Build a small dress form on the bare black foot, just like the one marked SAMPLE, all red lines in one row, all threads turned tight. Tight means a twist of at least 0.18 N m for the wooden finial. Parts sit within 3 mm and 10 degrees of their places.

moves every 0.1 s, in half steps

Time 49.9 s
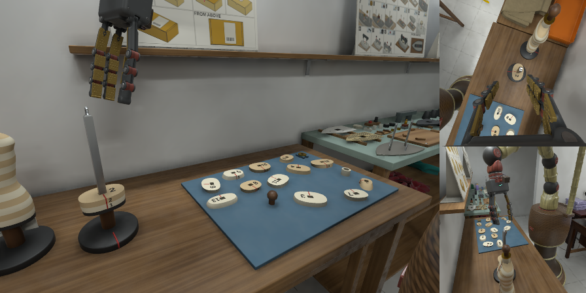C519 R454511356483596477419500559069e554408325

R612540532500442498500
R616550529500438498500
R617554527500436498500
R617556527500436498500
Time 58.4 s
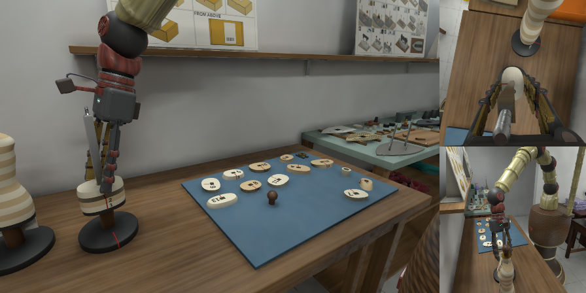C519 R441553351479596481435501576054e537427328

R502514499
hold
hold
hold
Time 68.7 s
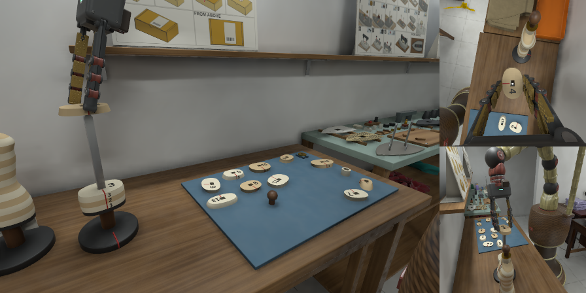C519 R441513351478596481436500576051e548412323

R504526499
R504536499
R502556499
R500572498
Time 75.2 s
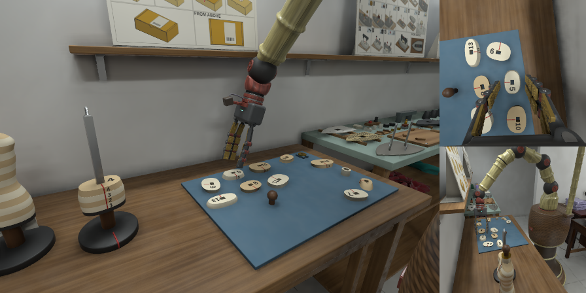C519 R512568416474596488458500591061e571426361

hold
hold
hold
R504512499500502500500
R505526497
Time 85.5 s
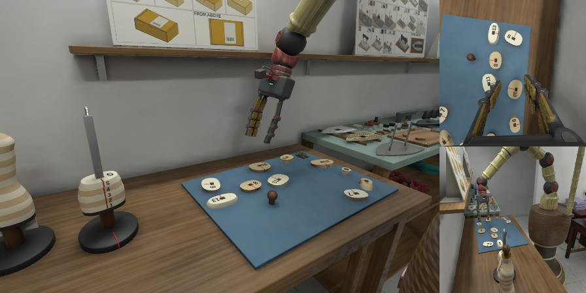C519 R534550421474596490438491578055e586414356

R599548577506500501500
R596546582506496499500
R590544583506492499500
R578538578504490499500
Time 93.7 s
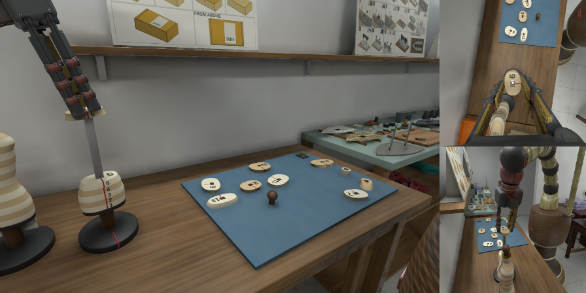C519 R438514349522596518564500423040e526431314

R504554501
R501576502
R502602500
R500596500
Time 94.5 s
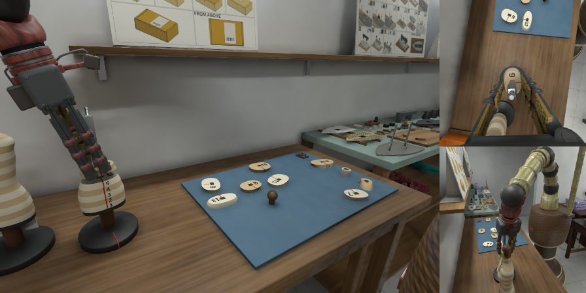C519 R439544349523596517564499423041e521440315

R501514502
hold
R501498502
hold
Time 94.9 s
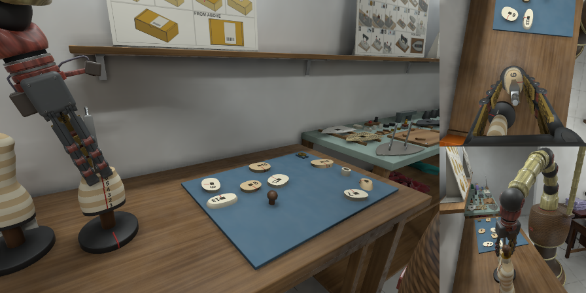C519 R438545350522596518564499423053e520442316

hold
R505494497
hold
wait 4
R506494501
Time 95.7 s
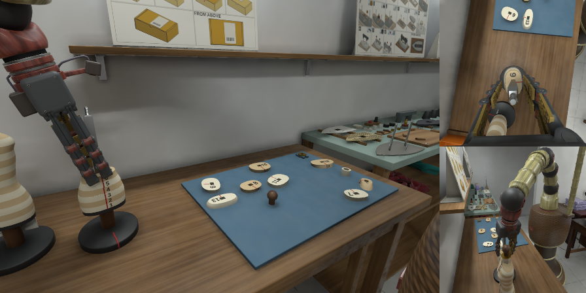C519 R438545349522596518564499423053e521441315

hold
R506496501
hold
hold
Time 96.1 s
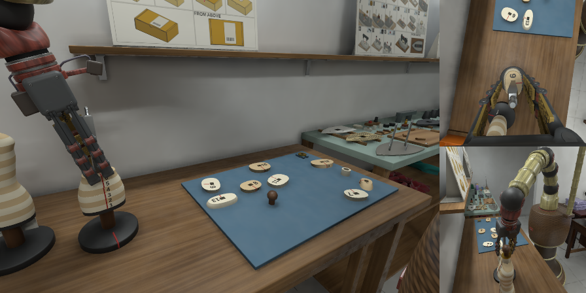C519 R439545350522596518564499423053e521441316

R504474499
R504446501
R504408501
R504386499
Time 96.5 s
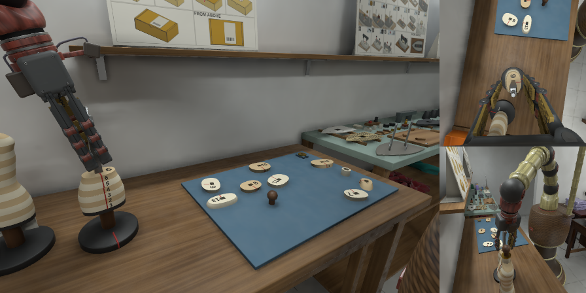C519 R439535350522596518564499423053e523436315

R502374499
R506384499
R514408501
R527438506498502500503
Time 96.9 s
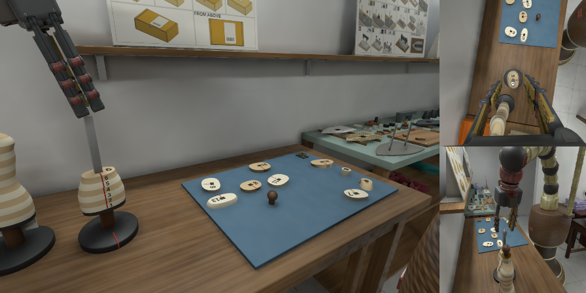C519 R440512350521596518564500423053e527428314

R558476514498506501500
R590504521497510503500
R613522526497512503500
R621530528497512503500
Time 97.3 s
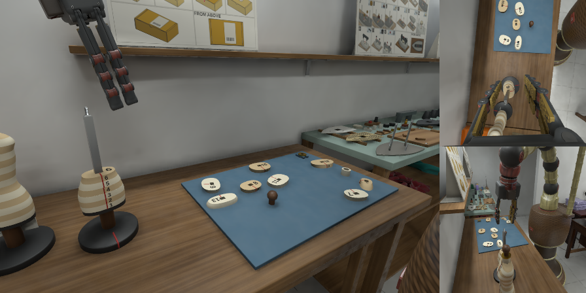C519 R456511354520597515559500419056e541416316

R622538531497512503500
R620542530498512501500
R621542528498512501500
R623542527498512501500
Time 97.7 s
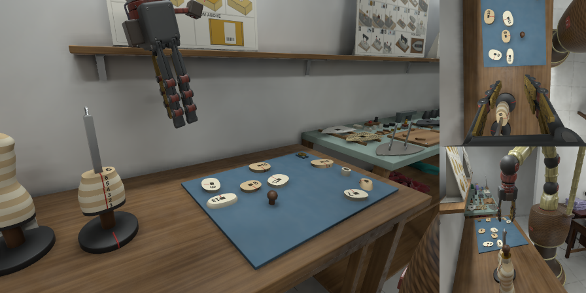C519 R482521360519598511552500415056e558406317

R623542529498512501500
R623544529498510501500
R623544529500510502500
R621544528500512502500
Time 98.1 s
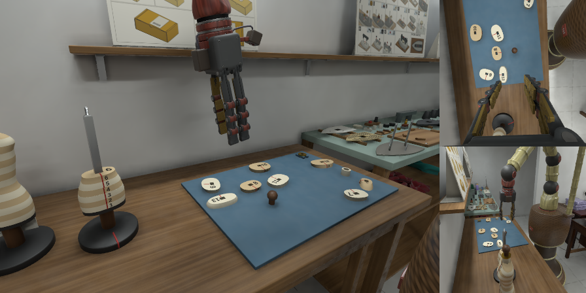C519 R509531366517598508545500411056e572401318

R621544528500512502500
R620546530500512502500
R623546529500512502500
R621544528500512502500
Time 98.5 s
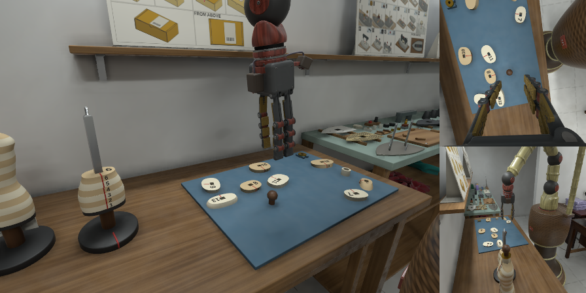C519 R535542372515599505536499407056e583400320

R620544530500512502500
R622546531500510502500
R622546531501510502500
R623548529501512502500
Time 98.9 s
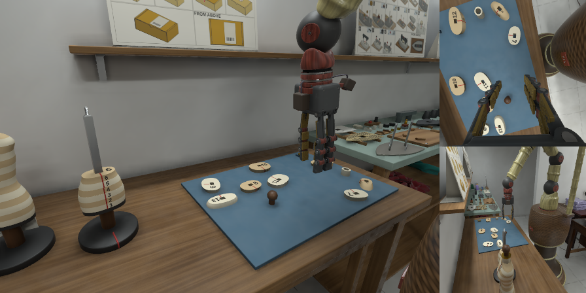C519 R561553378512599503528499404056e591400325

R620546530501512502500
R618546530500510502500
R605544526500510502500
R587540522502508500500
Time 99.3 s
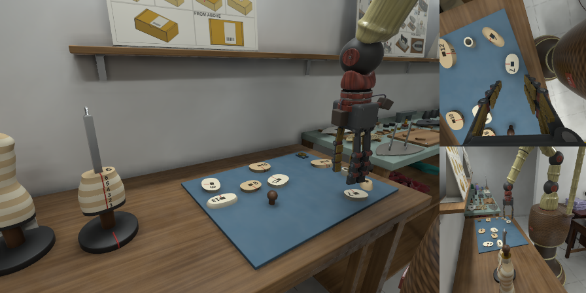C519 R585563383509600501520499402056e599404334

R562530516502506500500
R537522509
R516510504
R504502501
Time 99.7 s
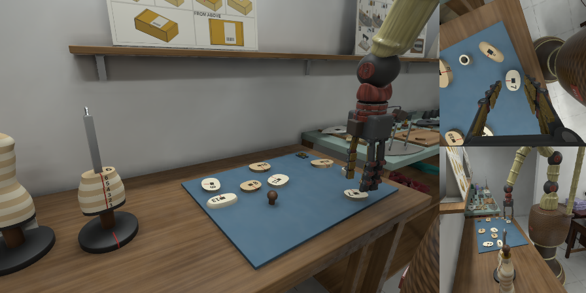C519 R594569385508600501517499402056e602406339

hold
hold
hold
hold
R500498500
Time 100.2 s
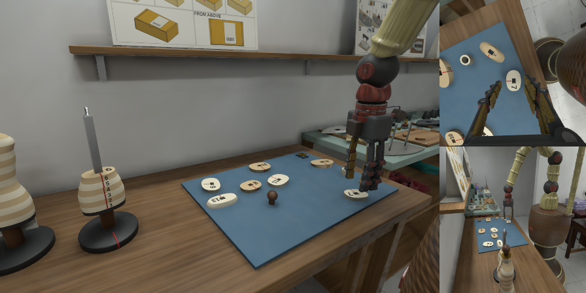C519 R594569386509600501518500402056e601406339

R498498500
hold
hold
hold
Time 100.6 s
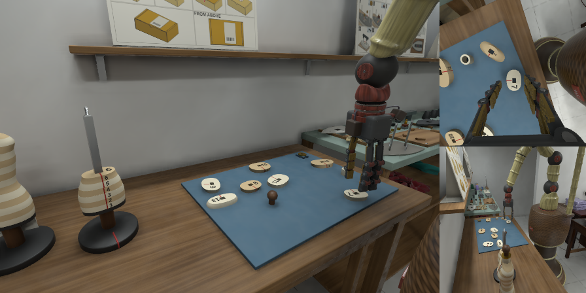C519 R594569386509600501518500402056e601407339

R501512496
R499526496
R499532496
R500528498500502500481
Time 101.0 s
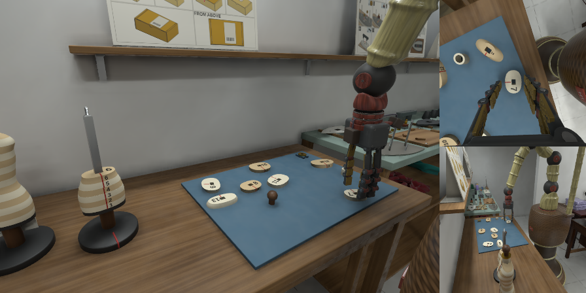C519 R594575385509600501517499402056e600410343

R502522499
R503516497
R501508496
hold
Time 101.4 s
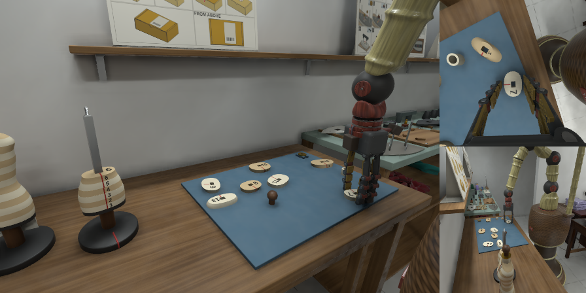C519 R594578385509600501517500401051e599412345

hold
hold
hold
hold
hold
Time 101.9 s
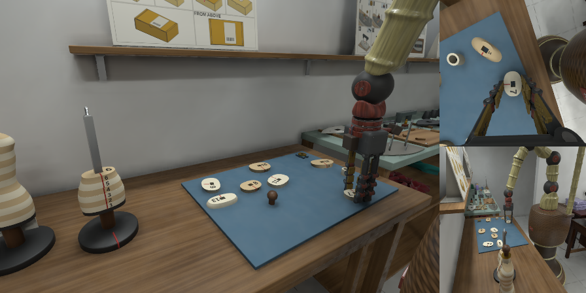C519 R594578385509600501517500401041e599412345

R498476500
R488456497500506500500
R460442489500520500500
R429438479500534500500
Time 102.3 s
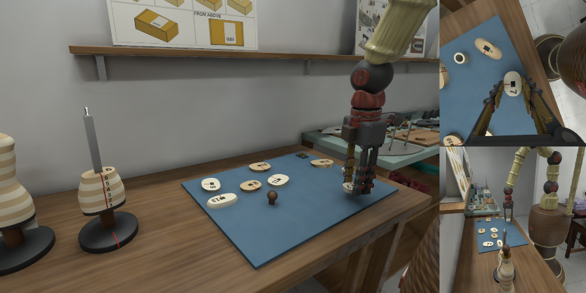C519 R590571384509600501510500400041e599408339

R405434474500544502500
R396438472497550503500
R392440471497552503500
R390440470497554503500
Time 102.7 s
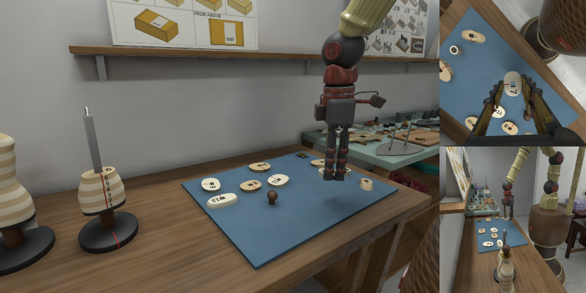C519 R569558379509600498475501403041e593402329

R390440470497554503500
R392440471497554503500
R392442471497554503500
R389440472497554503500
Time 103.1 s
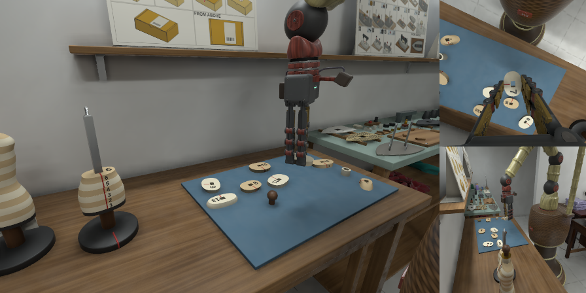C519 R545545373507600495439501421041e588400323

R390442470498554501500
R391442473498554501500
R391442473499554504500
R389442472499554504500
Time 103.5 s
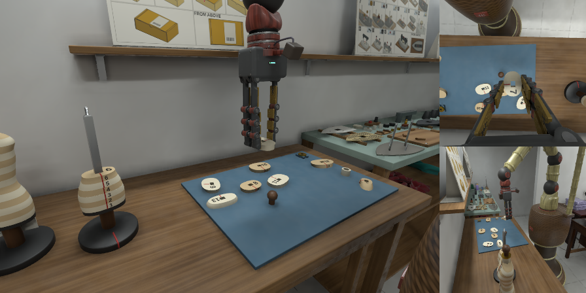C519 R521533368505600493413501451041e582399321

R390444470497554503500
R390444470498556501500
R390444470498556501500
R389444472500554502500
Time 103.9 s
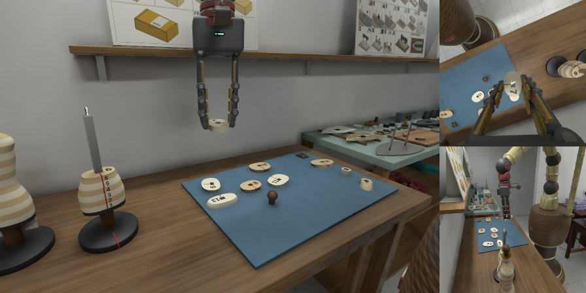C519 R496522362502600492401501490041e573400320

R391442473499554504500
R392442471499554504500
R392444471500554502500
R389448472500554502500
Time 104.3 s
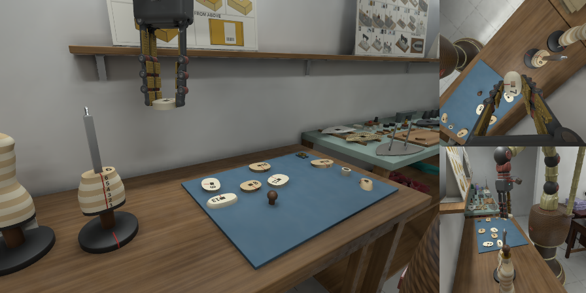C519 R472510356498600492405500530041e563403319

R387460474500556502500
R389474476499558504500
R400492479499552504500
R420506483499544504500
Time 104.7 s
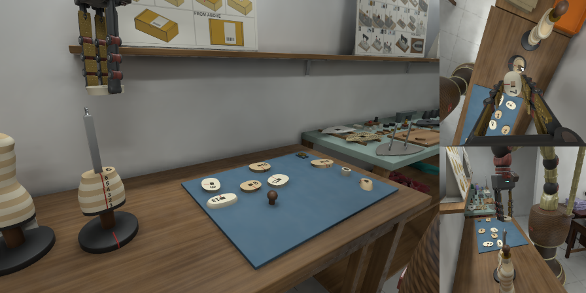C519 R448505351495600494424500565041e548411319

R447514490500532502500
R470514495500518502500
R490506500501508502500
R502500500
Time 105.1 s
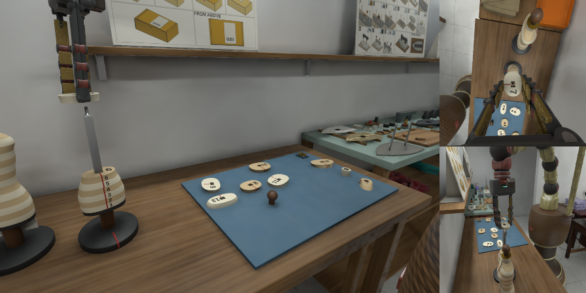C519 R439508350494600495436500577041e542416319

R504496499500500502500
hold
hold
hold
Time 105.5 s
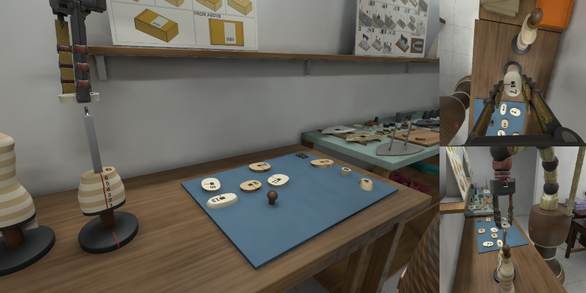C519 R439508350493600495436500577041e542416320

hold
hold
R506494499
hold
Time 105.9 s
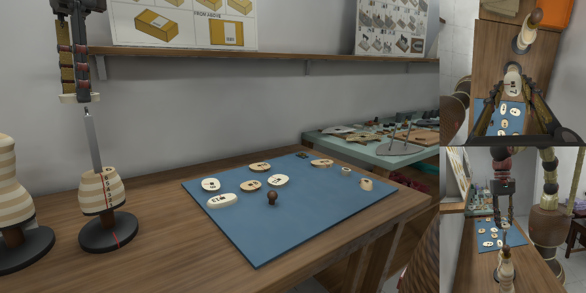C519 R440508350493600495436500577041e542415319

R504496501
hold
hold
R508502502
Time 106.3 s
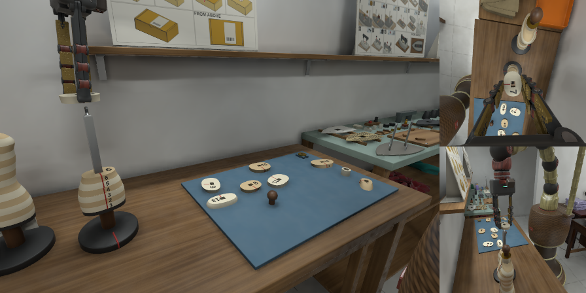C519 R439508350493600495436500577041e542415320

R512508503
R510514502
R506516501
R502520499
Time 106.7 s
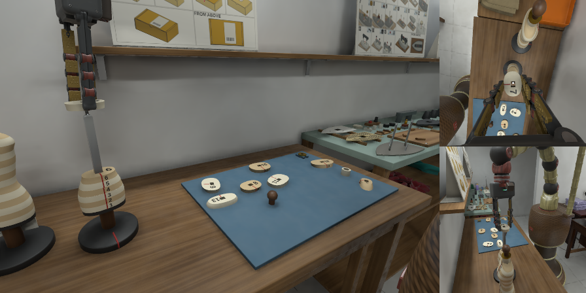C519 R441512351493600495436500577041e543416320

R502522499
R502526499
R504534499
R504556499
